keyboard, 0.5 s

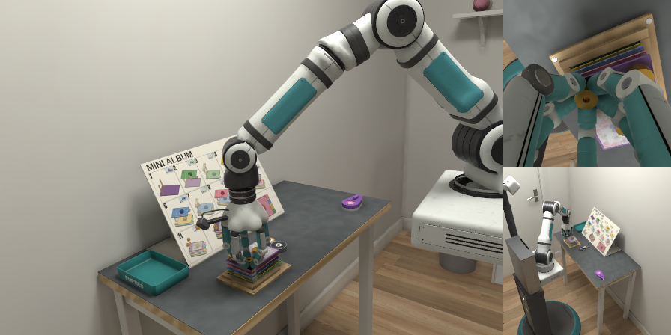R -42 469 816, 0 100 0, 46 0 89, 16, tips 0 -16 146, 14 -4 147, 9 13 146, -10 14 146, -16 -5 146. Base. Camera 1339, -2 29 96, 100 7 0

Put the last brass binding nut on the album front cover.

> e41 x15
